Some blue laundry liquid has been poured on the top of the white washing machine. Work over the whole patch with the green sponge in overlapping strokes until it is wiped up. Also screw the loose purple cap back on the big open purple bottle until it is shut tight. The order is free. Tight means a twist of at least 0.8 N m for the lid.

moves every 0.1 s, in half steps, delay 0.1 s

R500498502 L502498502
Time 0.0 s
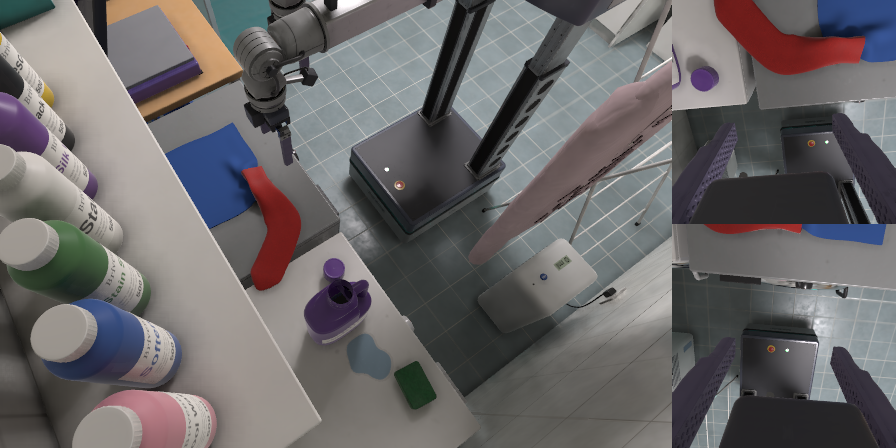C567 R479687426500600500445500583080e495625446 L472687374500600500444500583080e493625389

R495498493495498505500 L511498489498496502500
R484496482487496512500 L524498469495490507500
R471492465476492519500 L543496444492482513500
R462484452469488528500 L561494422486476516500
R455474443464486533500 L575492406482472518500
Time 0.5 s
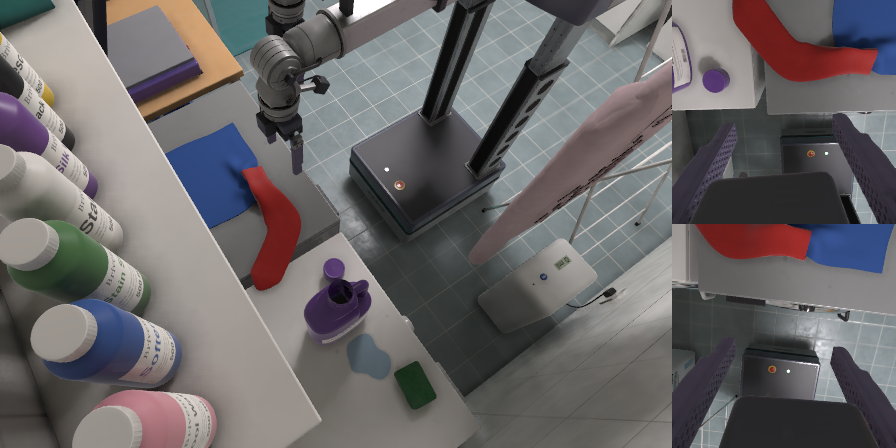C567 R476687423493599492442503582080e496625447 L476687369496600497439500579080e500625385

R452464440462486537500 L580488397480470519500
R450454440462488537500 L579486395480468519500
R450444440463488539500 L579484393478468519500
R450434440463488541500 L579480395478468517500
R450426442463488541500 L583478395478468515500
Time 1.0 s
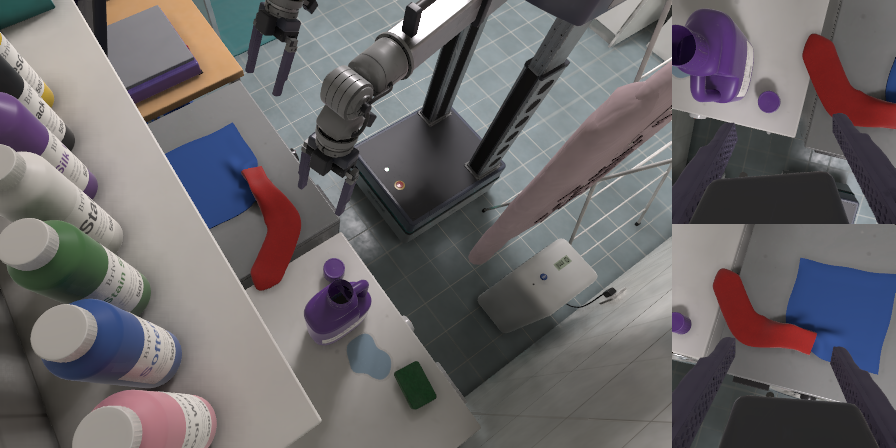C567 R462677406465584458431507572080e500625452 L497685341482596476419500559080e523625375

R452418442465490541500 L583474395475468513500
R453412444467492540500 L583472395475468511500
R459418451471492538500 L582470397475468509500
R467430464476494531500 L583468395473468509500
R479452478484496520500 L584466397473468507500
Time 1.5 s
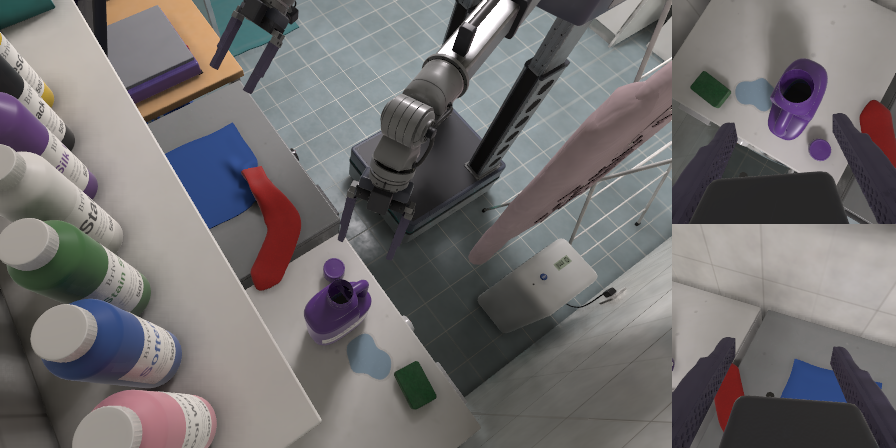C567 R451658392446554435423501564080e501624453 L518679314483587453406500535080e542624365

R491476491491500509500 L584462399472468506500
L584458399472468506500
L584458399472470504500
L584458401474470501500
L584456401474470501500
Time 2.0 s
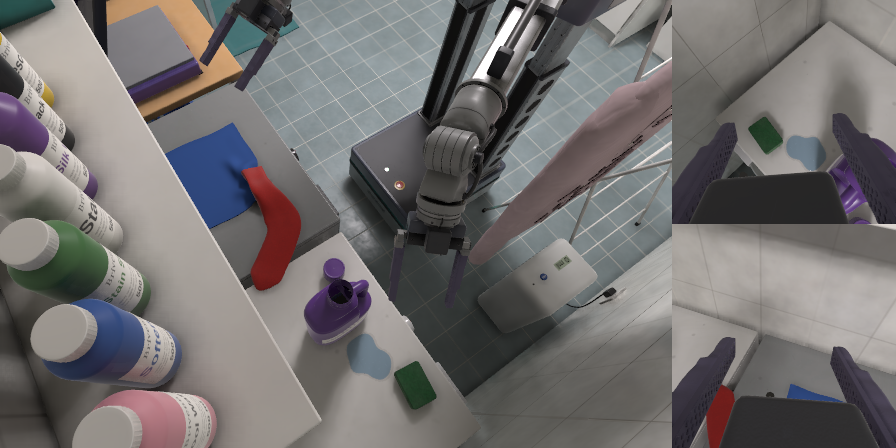C567 R449654390444547432423500564080e500625452 L539670288494573432400500509080e554625354

L576458414476472501500
L560464432480478499500
L537474459488486498500
L516486484494494499500
L504492499
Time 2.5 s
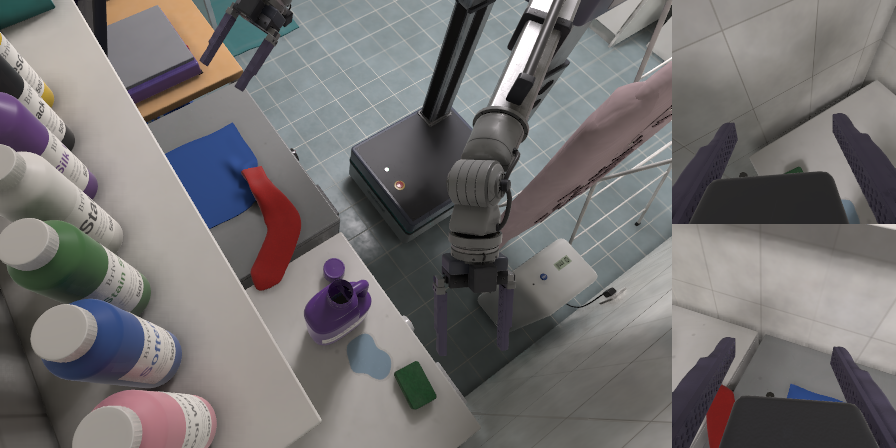C567 R449654390443547432423500564080e500625452 L553663271508561421400500490080e560625343

hold
hold
hold
hold
R501496504
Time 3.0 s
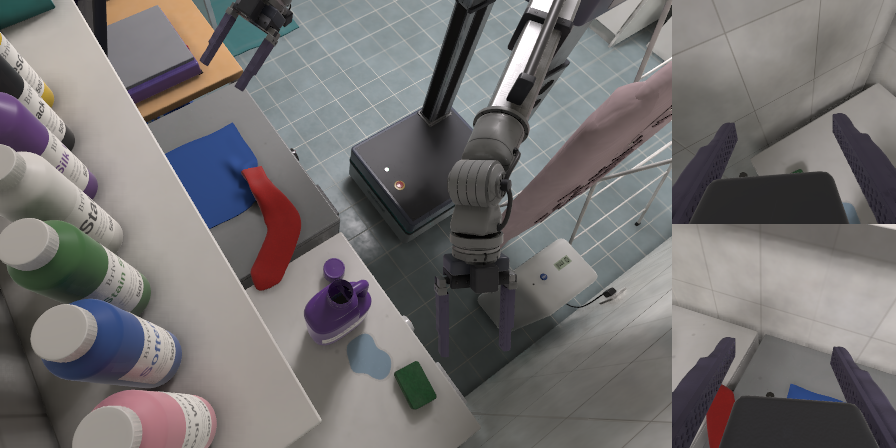C567 R449654390444547432423500564080e500625452 L554663271508561421400500490080e560625343

hold
hold
hold
R499498504 L500498502
R499502504 L500502502
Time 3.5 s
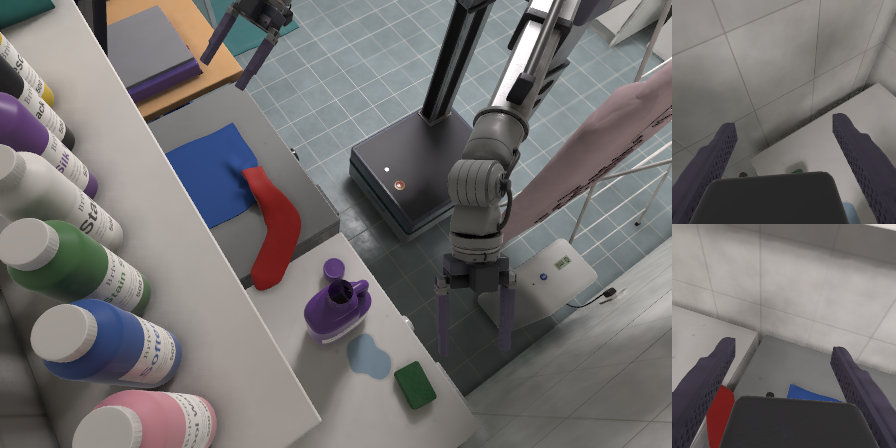C567 R449654390443547432423500564080e501625453 L554663271508561421400500490080e560625343

R500510502e498512500 L500508502e500512500
R500518502e500520500 L500516502e500520500
R500524502e500526500 L500522502e500526500
R500530502e500534500 L500530502e500534500
R500538502e500540500 L500536502e500540500
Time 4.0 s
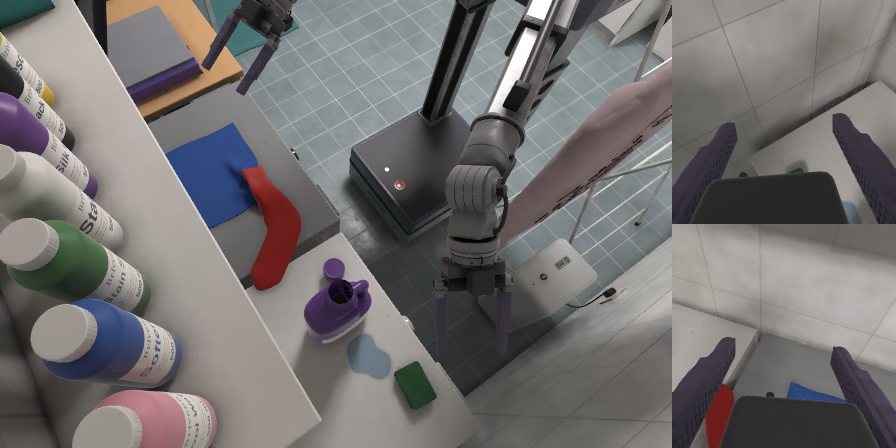C567 R449658391443547432423500564080e500628453 L554667270508561421400500490080e560628343

R500546502e498544500 L500544502e500544500
R500552502e498548500 L500550502e500548498
R500556502e498548498 L501556504e499548496
R500556502e498548498 L501556504e499548496
R501556504e498548498 L500556502e499548496
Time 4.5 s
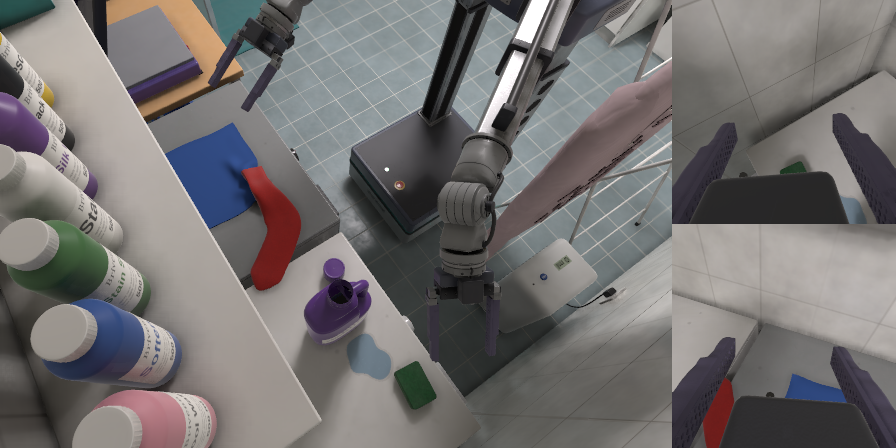C567 R449671390444548432423500564080e500639452 L554679271508562422400500490080e560639342

R501552504e498548500 L500550502e500548498
R500552502e498548500 L500550502e500548498
R500550502e498548500 L500550502e500548500
R500552502e498548500 L500552502e500548498
R500552502e498548500 L500552502e500548498
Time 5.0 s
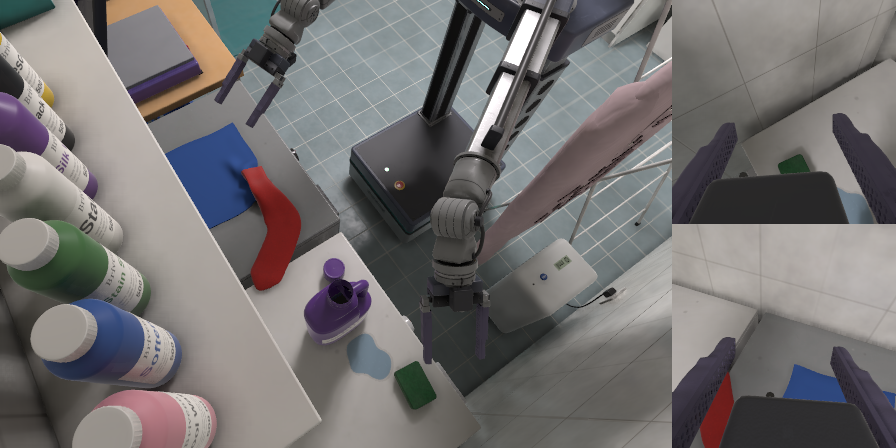C567 R449683390444548433423500564080e500652452 L554692270508562422400500490080e560652342

R500552502e498548500 L500552502e500548500
R500552502e498548500 L500552502e500548500
R500552502e498548500 L500552502e500548500
R500550502e498548500 L501548504e500548502
R500550502e498548500 L500548502e500548500
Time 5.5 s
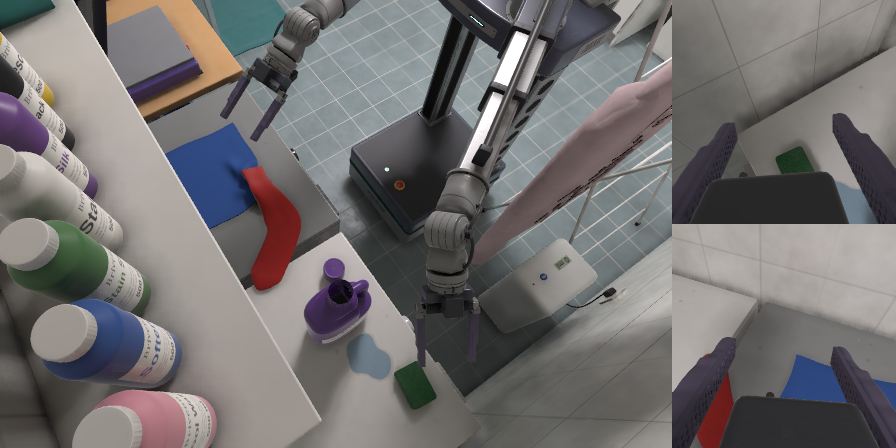C567 R449696390444548433423500564080e500664452 L554705270508562422400500490080e560664342

R501552504e498548500 L498552502e498548500
R500554502e498548500 L498554502e500548498
R500554502e498548500 L500552502e500548498
R500552502e498548500 L500552502e500548500
R500548502e498548502 L500548502e500548500
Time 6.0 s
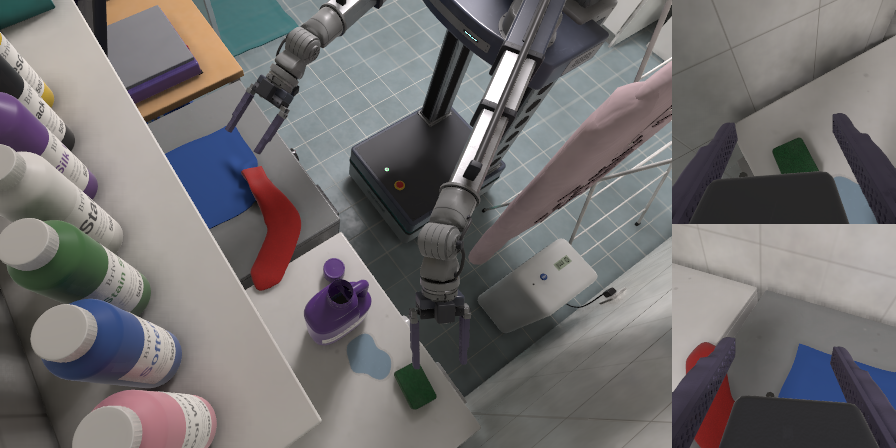C567 R449709390444549433423500564080e500677452 L554717271508562422400500490080e560677342

R500548502e498548500 L500550502e500548500
R500550502e498548500 L501550504e500548500
R500552502e498548500 L500550502e500548500
R500554502e498548500 L500552502e500548498
R500552502e498548500 L500550502e500548498
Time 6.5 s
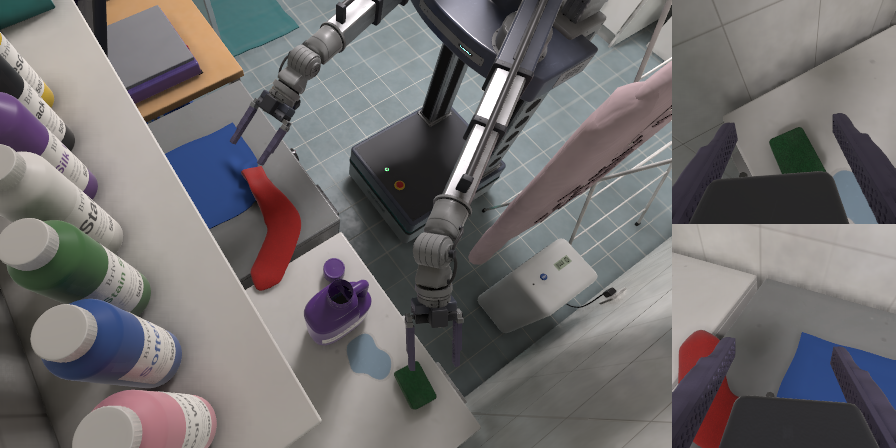C567 R449721390444548433423500564080e500689452 L554730271508562422400500490080e560689342

R500552502e498548500 L500552502e500548498
R500550502e498548500 L500550502e500548500
R500552502e498548500 L500552502e500548498
R500552502e498548500 L500550502e500548500
R500552502e498548500 L500550502e500548498
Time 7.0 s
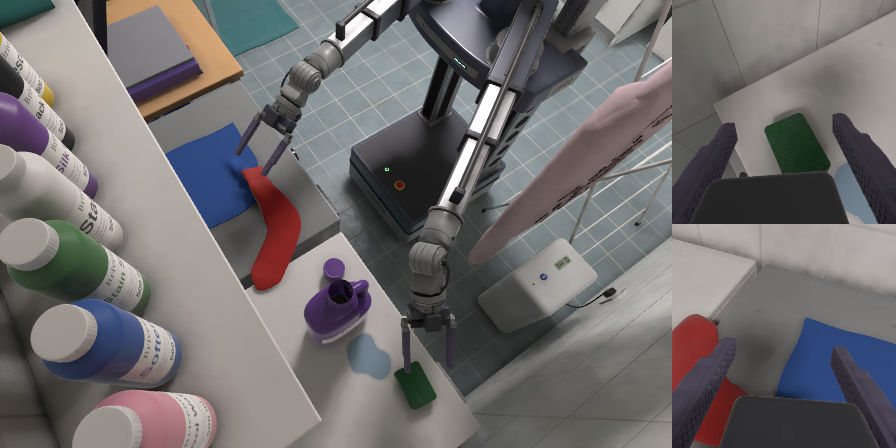C567 R449733390444548433423500564080e500702452 L554742271508562422400500490080e560702342

R500550502e498548500 L500550502e500548500
R500550502e498548500 L500550502e500548500
R500550502e498548500 L500550502e500548500
R500548502e498548502 L500546502e500548500
R500542502e501548504 L500540502e499548504
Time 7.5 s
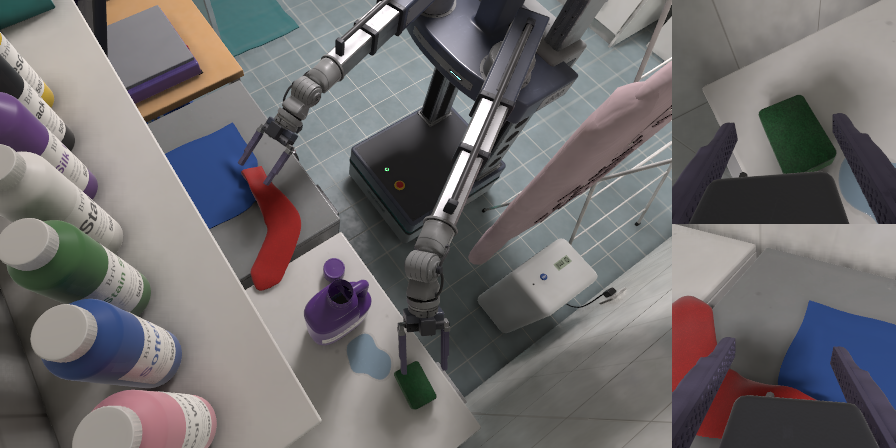C567 R449746390444548433423500564080e500714452 L554755271508562422400500490080e560714342

R500534502e501542504 L500534502e499542504
R500526502e500530502 L500526502e498530502
R500516502e498520502 L500516502e498520500
R500510502e498512500 L500508502e500512500
hold
